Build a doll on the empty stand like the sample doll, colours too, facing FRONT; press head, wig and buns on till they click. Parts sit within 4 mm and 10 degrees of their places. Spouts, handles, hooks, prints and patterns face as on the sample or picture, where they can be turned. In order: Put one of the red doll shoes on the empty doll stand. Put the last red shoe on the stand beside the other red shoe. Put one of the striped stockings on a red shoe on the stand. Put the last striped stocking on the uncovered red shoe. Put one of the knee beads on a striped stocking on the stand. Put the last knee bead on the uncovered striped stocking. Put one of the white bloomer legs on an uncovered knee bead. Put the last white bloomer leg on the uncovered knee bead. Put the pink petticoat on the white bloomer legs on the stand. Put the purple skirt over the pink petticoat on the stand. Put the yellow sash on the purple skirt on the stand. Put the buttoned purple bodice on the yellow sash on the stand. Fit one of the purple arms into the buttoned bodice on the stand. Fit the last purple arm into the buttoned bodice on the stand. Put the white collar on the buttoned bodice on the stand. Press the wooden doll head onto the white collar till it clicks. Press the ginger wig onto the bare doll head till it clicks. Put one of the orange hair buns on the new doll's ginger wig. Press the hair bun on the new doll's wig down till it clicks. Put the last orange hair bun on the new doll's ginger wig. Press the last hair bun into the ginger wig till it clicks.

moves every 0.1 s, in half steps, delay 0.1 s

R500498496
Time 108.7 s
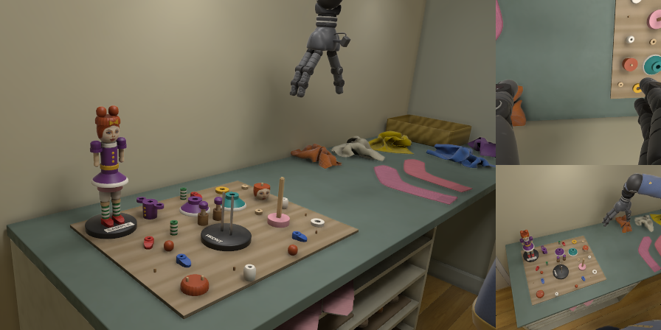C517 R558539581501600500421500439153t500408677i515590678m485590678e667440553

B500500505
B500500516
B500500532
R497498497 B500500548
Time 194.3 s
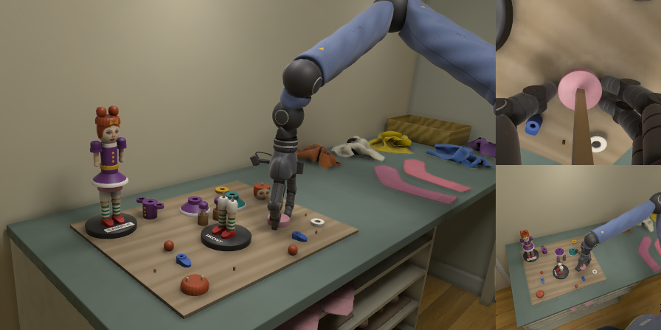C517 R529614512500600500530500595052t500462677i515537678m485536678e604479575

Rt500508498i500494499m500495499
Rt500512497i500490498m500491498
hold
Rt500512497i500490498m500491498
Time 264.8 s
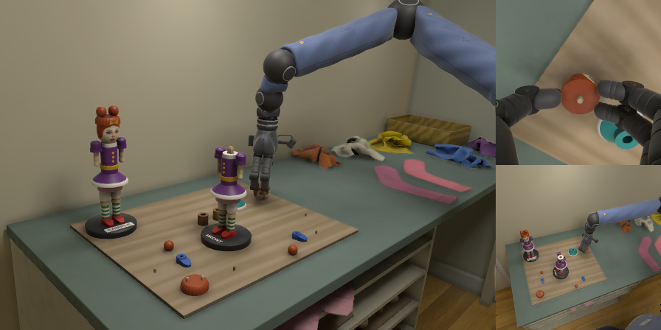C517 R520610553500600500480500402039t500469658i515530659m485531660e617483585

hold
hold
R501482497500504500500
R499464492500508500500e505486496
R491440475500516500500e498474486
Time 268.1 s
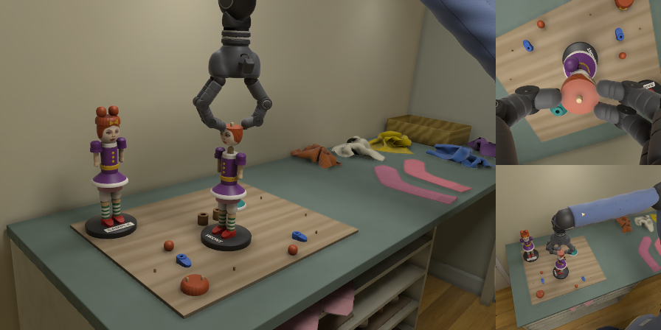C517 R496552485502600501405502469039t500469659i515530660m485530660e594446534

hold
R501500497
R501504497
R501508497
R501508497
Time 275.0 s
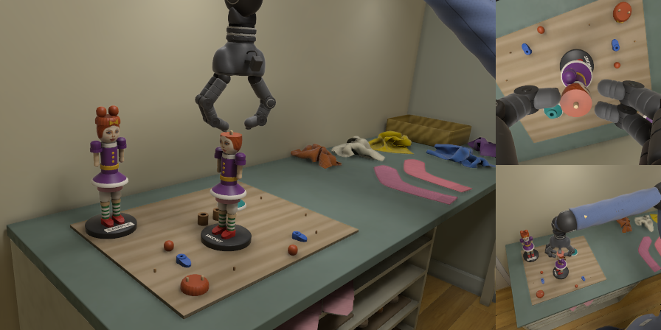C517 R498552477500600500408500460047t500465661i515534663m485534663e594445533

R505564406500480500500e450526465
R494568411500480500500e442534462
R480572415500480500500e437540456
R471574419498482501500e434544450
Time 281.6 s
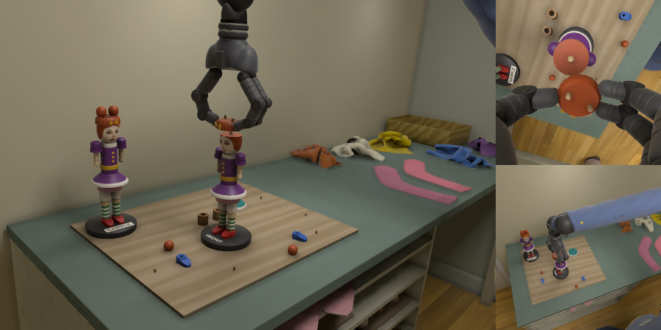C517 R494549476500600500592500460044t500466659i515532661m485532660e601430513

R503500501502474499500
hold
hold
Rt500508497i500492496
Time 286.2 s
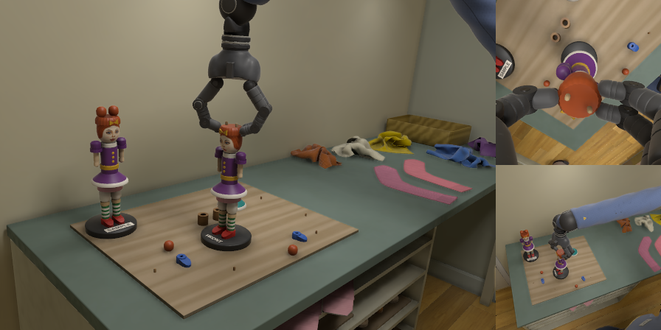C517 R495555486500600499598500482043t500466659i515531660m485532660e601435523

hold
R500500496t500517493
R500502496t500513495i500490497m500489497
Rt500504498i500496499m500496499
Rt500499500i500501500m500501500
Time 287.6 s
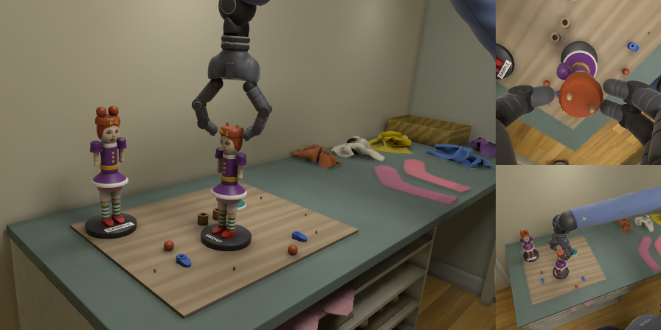C517 R495555486500600500598500482057t500460665i515539666m485539666e600436523

hold
R498472496
R492448492500496500500t500502498i500496494m500496494
R468440477501484502500t500512494i500488494m500488494e493482444
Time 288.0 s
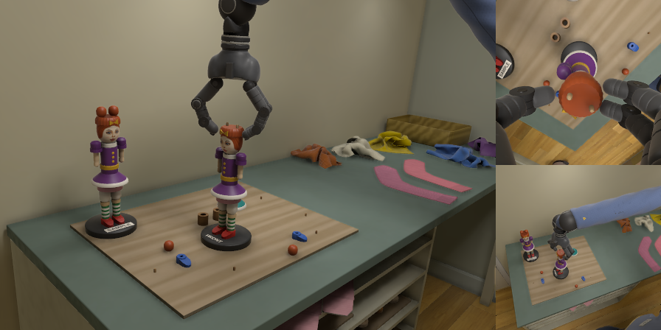C517 R495553486500600499598500482056t500460664i515539666m485539666e601435523

R442452462502472499500i500488495m500488495e468492422
R424480450502466499500i500489498m500490498e443510416
R415508450500466500500e432526425
R418538453501468502500t500502500i500496500m500496500
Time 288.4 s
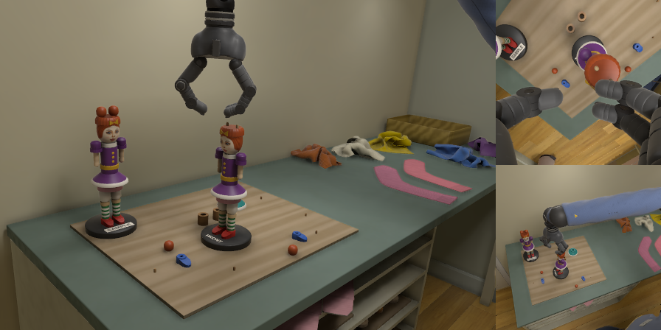C517 R485544479501600500600499498034t500471659i515527660m485527660e596433509

R427558458501472502500t500502500m500497500e421558460
R438578464501476502500t500504500i500499500m500499500e421570484
R450592472499480503500t500508497i500496498m500497498e424578505
R469600479499486503500t500501500i500498500m500499500e436576524
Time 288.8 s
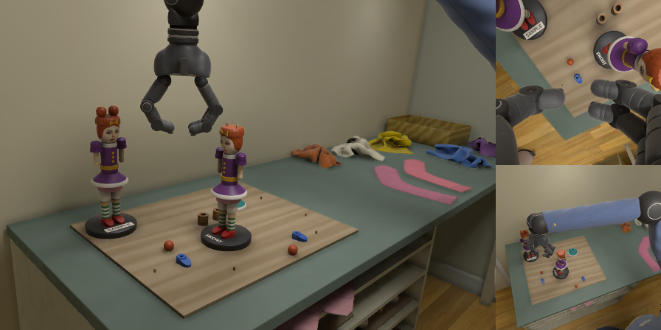C517 R469555471501600500598499519027t500474658i515523660m485523660e581443498

R487606490t500504498i500494498m500494498e448568531
R498608496501498502500t500498502i500501501m500501501e456562530
R503608497e461560526
R501608497e461564526
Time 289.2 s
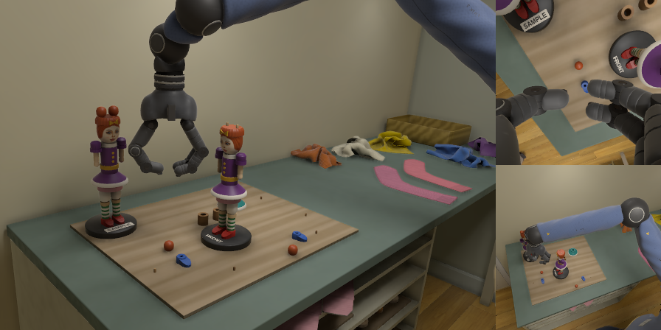C517 R465577468501600500597499526019t500478657i515519659m485520659e570456503

R502608499e457578536
R502598499i500501500e461576535
R502584499500498500500e468564523
R501560497
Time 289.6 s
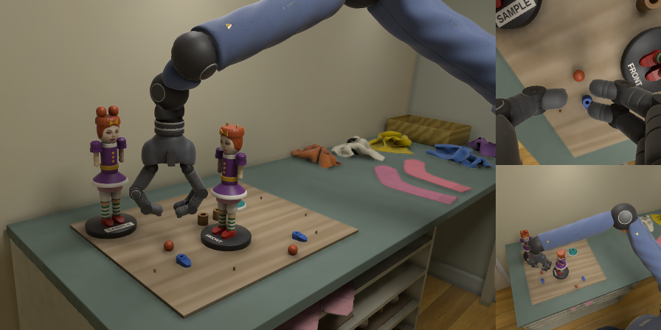C517 R465600468501600500597500526024t500476659i515522660m485523660e562470510

R500540496
R501518497501500502500
hold
hold
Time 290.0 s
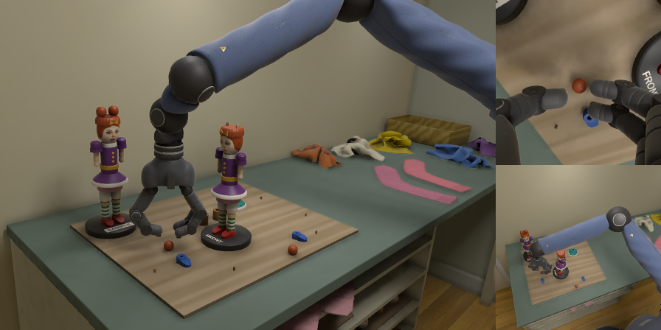C517 R465610468501600500596500527024t500476659i515522660m485523660e559476511

hold
R498518496
R498538496
R499542498
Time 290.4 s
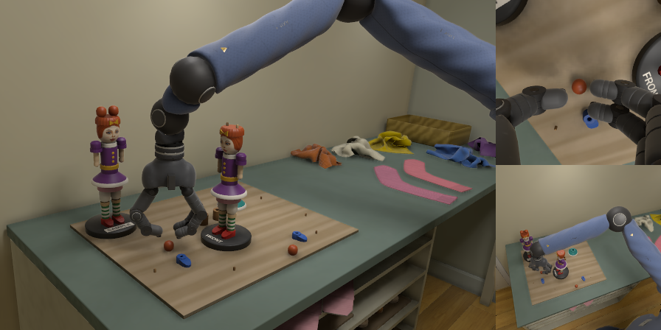C517 R465611468500600500596500527024t500476659i515522660m485523660e559477511

R500530500e487534510
R502514499e491526510
hold
hold
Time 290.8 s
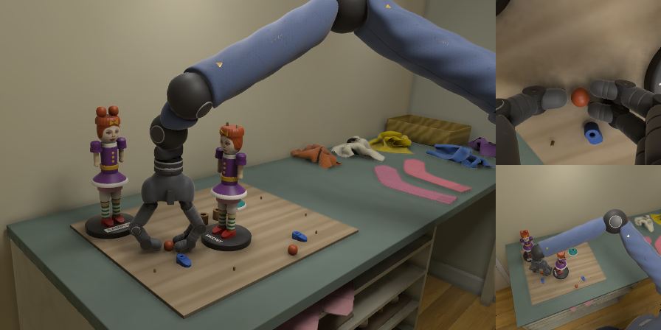C517 R464618468500600500596500527024t500476659i515522660m485523660e557482513

Rt500505500i500496500m500496500
Ri500495500m500495500
Rt500505500i500495500
Rt500504500i500495500m500495500
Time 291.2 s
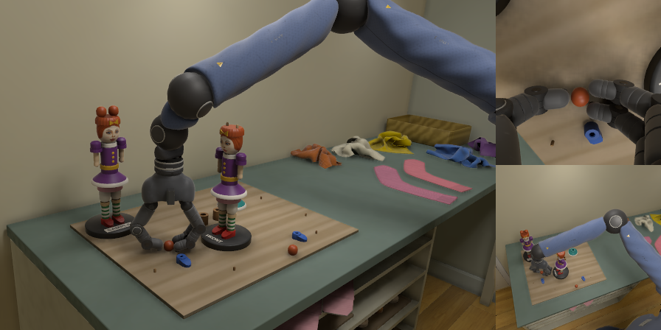C517 R464618468500600500596500527018t500479659i515520660m485520660e557482513

Rm500496500
Rt500499500i500499500m500500499
Rt500500498i500499499m500500499
Rt500502497i500498498m500498498
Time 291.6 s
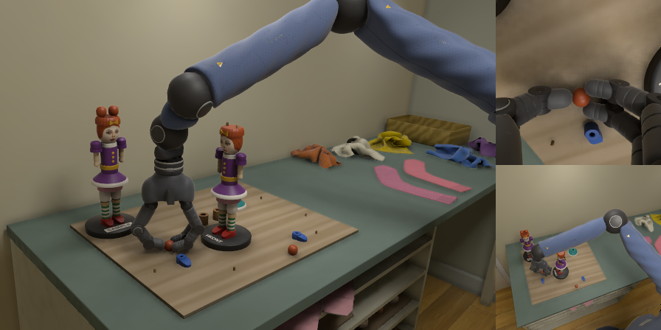C517 R464618468500600500596500527013t500481659i515516660m485517660e557482513

Rt500504497
R501498497t500503499i500498499m500498500
hold
Rm500498500
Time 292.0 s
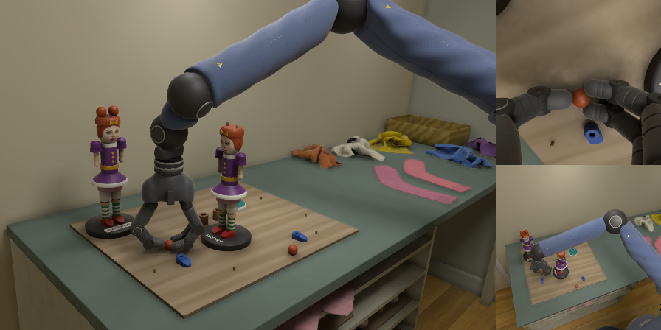C517 R464618468500600500596500527012t500482657i515516659m485516659e557482513

Ri500497499
R501496497m500497499
R501480497
R501458497
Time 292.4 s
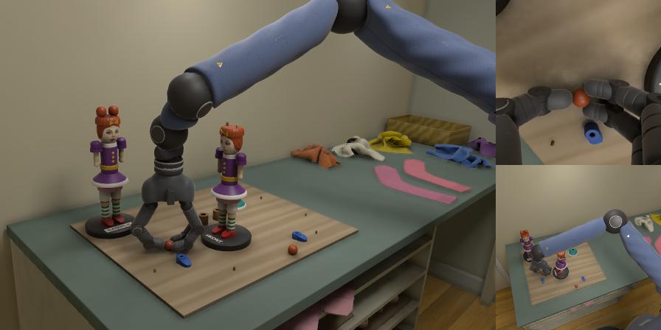C517 R464618468500600500596500527012t500482658i515516660m485516660e557482513

R502428499
R502406499t500503499
R501392497i500497499
R501388497
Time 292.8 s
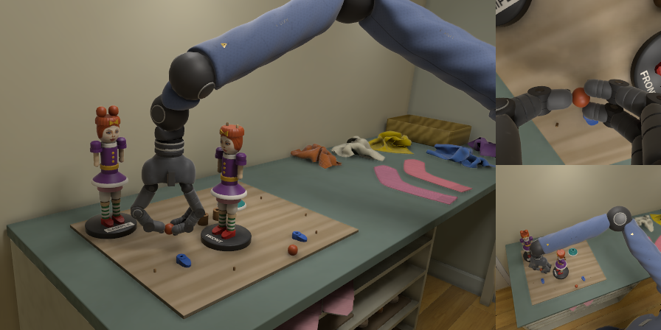C517 R464605468500600500596500527012t500482658i515516660m485516660e560475512

R501386497i500496499m500497499
R501386497t500504498e527444473
R504386498e528444468
R509386500i500496498m500496498
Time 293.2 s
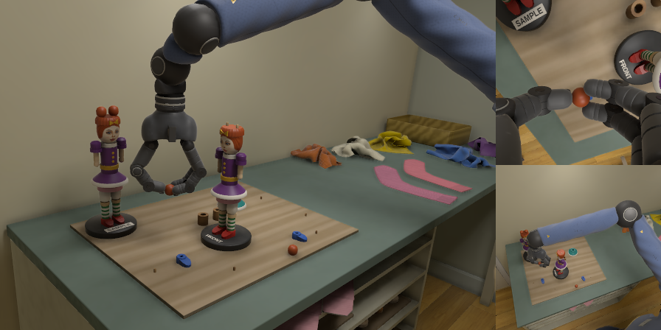C517 R464582468500600500596500527011t500482658i515515660m485516660e567463509

R527392506
R545400513500498500500
R564410522500496500500
R576420528499496498500
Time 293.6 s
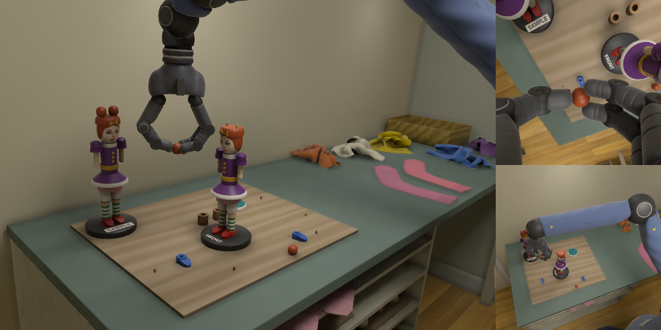C517 R469560470499600500596501527011t500482658i515515660m485516660e577450508

R584430531499496498500
R586436532501494497500
R583446529
R574456524501496497500e562468532
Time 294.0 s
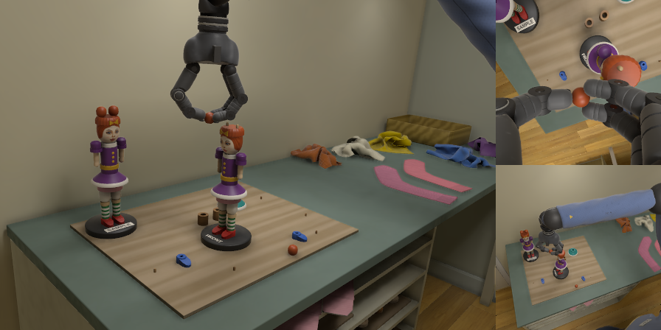C517 R486545477499600500595501530011t500482658i515515660m485516660e593438517

R556478517e544480526
R536496513499498498500e524492520
R517504504
R506502499
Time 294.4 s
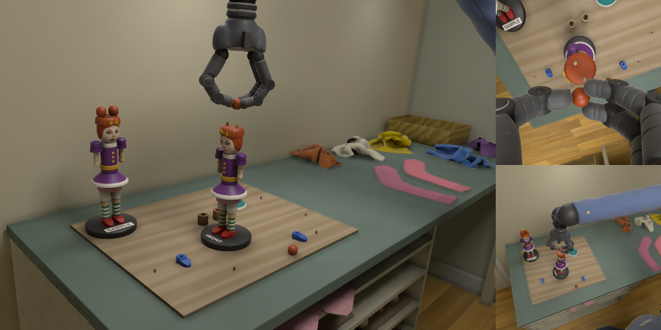C517 R498539481499600500595501532011t500482658i515515660m485516660e604433523

hold
hold
hold
hold
R500516500504500494500
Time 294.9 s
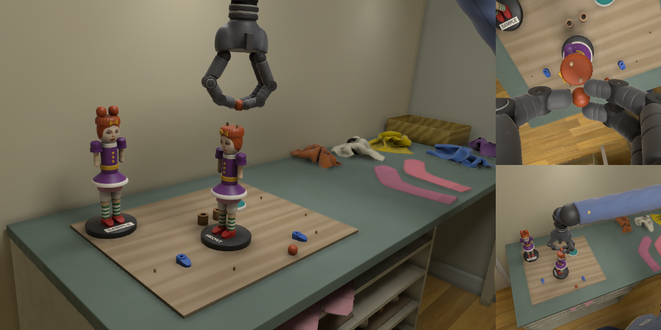C517 R498540482500600499595500532011t500482658i515515660m485516660e604433524

R499532503507500490500
R497536499507500490500
R497526499
R500512500504500498500
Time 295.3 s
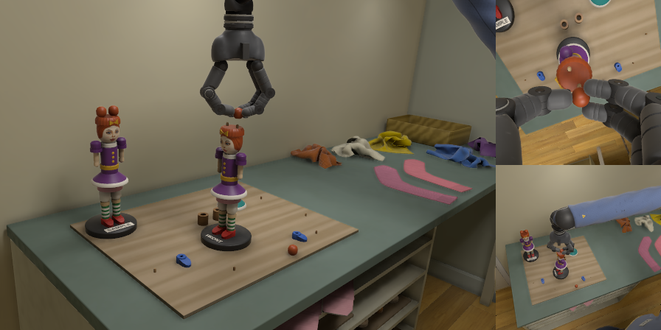C517 R498545483505600503594494532011t500482658i515515660m485516660e600434520

R502502499502500499500
hold
hold
R501502497
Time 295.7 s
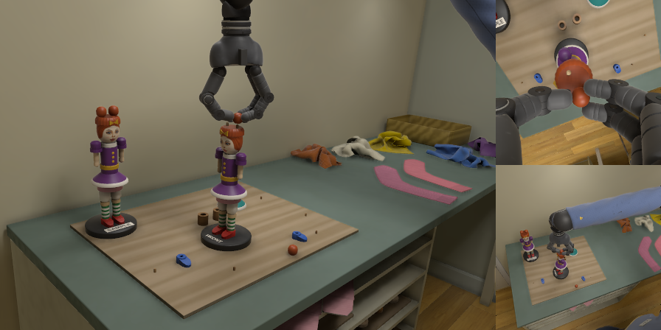C517 R498547483506600504594493532011t500482658i515515660m485516660e598435519

R501504497
R501508497498500501500t500503499i500495497
R501508497
R501506497
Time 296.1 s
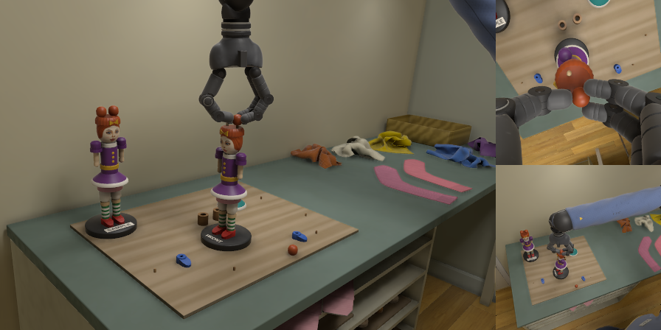C517 R498548483506600503594493532011t500482658i515515660m485516660e598435520

hold
hold
hold
R501500497
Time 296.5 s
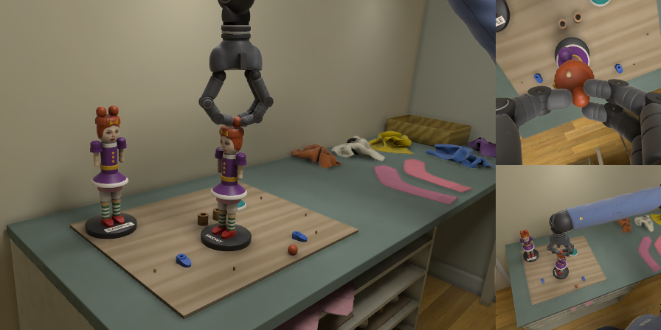C517 R498549483506600503594494532011t500482658i515515660m485515660e598436521

R501502497t500503499i500496498m500497499
Rt500501500i500499500m500499500
Rt500499500i500501500m500501500
Rt500497500i500502500m500502500
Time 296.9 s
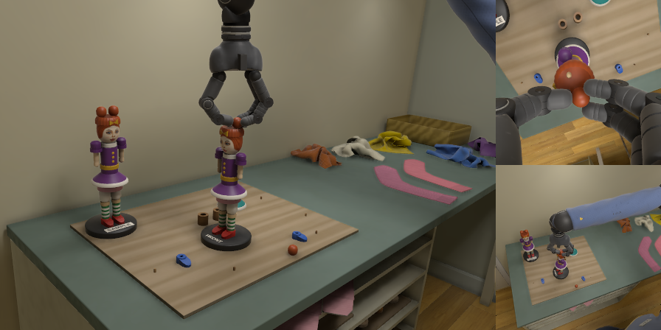C517 R498550483506600503594494532011t500482658i515515660m485516660e598436521

Rt500496500i500504500m500504500
Rt500495500i500505500m500505500
Rt500497500
Ri500503500
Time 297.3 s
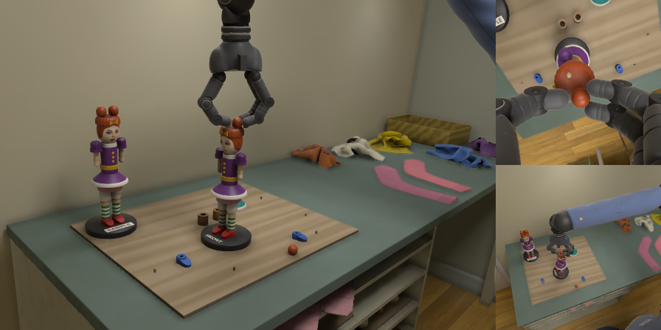C517 R498550483506600503594494532020t500477658i515520660m485520660e597436521

hold
Ri500501500m500501500
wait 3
R505478498499500503500
R511462500498500505500
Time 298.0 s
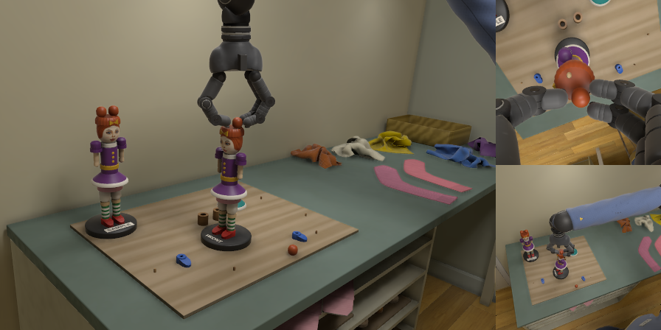C517 R498550483506600503594494532023t500476658i515522660m485522660e597436521

R527466506497500508500
R535486511497500508500
R526502508496500506500
R508512503
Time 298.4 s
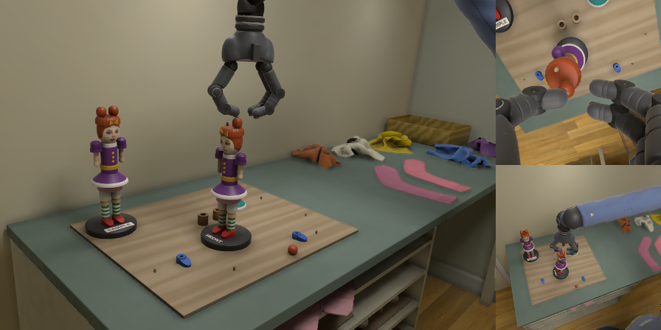C517 R503545485500600501595500532023t500476658i515522660m485522660e605434527

R497518497500500500500
R494518496t500499502
R495522498
R496524500t500496505
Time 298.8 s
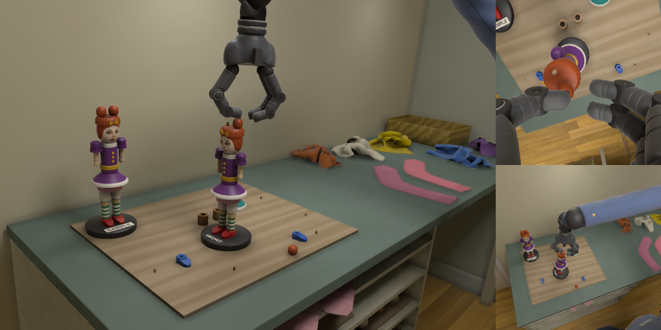C517 R503547485499600500595501533019t500480654i515522660m485522660e605435531

R494530501t500494507
R494534501t500492508
R496532500t500489511
Rt500487513
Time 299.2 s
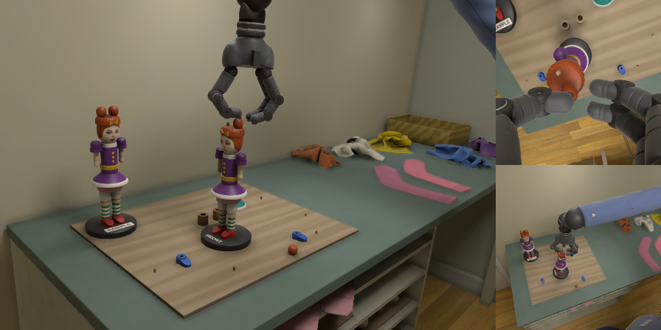C517 R502548485498600499594502533016t500484650i515522660m485522660e604437532

Rt500485515
Rt500483516
R501528502t500481517
R507518501t500479517
R513506501t500478517e502494490
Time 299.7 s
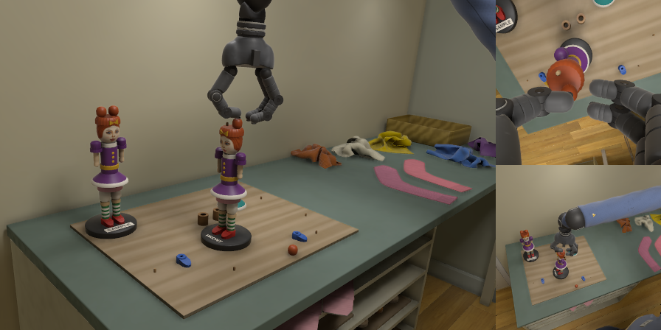C517 R501547485497600499594503533017t500483652i515522660m485522660e605437532

R518494501t500479515e509490490
R518486501
R513480501
R511476500t500493504
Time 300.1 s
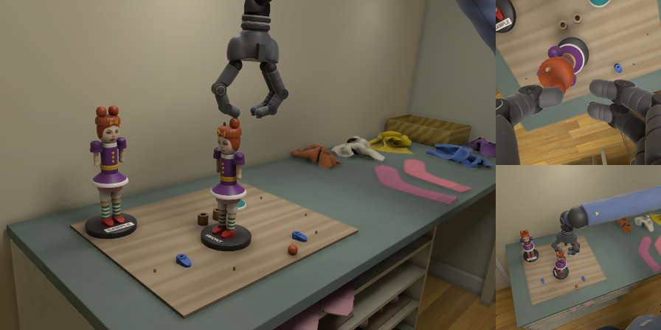C517 R504544485498600499595502533032t500468665i515522660m485522660e608434531

R507482497t500501500
Rt500511493
Rt500514491
Rt500512492
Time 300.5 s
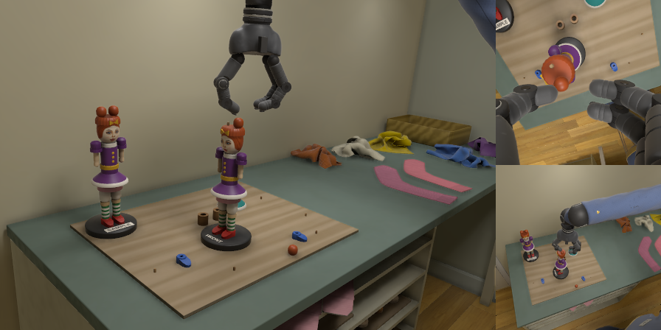C517 R506541486500600500595500532035t500465667i515522660m485522660e610432530

hold
R503496497
R511490491500498500500
R524490485500494500500i500501500
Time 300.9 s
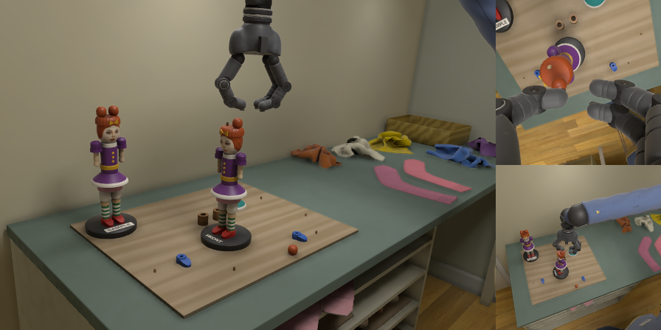C517 R506541486500600500595500532023t500476659i515522660m485522660e610432530

R543518474500492500500
R560556467500492500500t500499500
R564580466500492500500e499522538
R561584465500492500500
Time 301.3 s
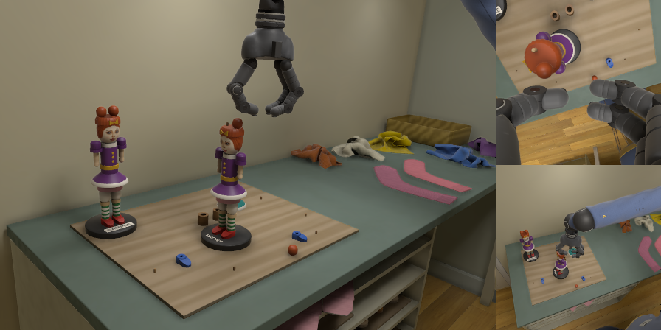C517 R514545482500600500593500537023t500477659i515522660m485522660e612433534

R557584466500492500500
R555586467499492498500
R551590471499492498500
R545594474500494500500e468538521
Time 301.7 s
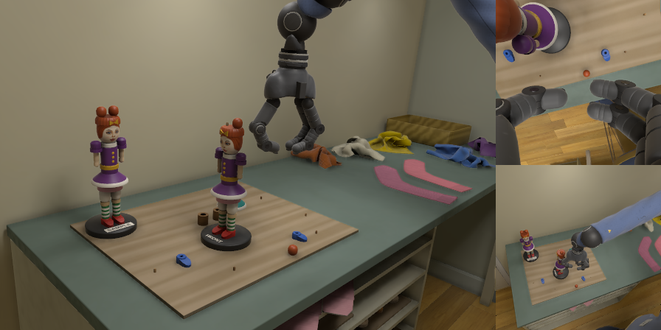C517 R526563475500600500591500542024t500476659i515523660m485522660e610438540

R533598481500496500500e462540517
R522600486e452548515
R512604493500498500500e444556516
R505604496e442558512
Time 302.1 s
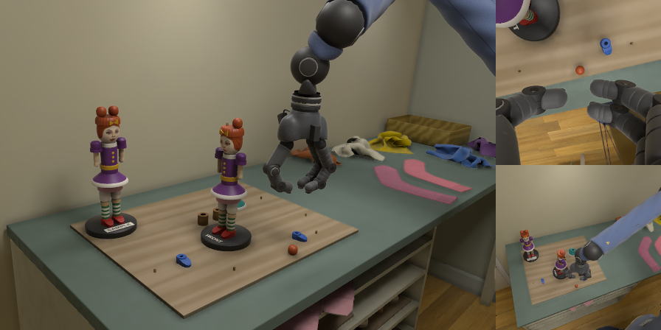C517 R533584471500600501589500545024t500476659i515523660m485522660e602446543

R501594497e448556510
R501580497e456550509
R502558499e468538507
R501538497e478526505
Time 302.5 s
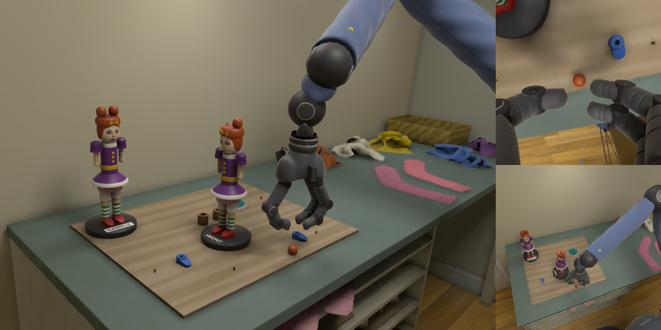C517 R534604471500600501589500546024t500476659i515523660m485522660e591457544

R501518497e489516505
Re497508503
R501498497500500500500
hold
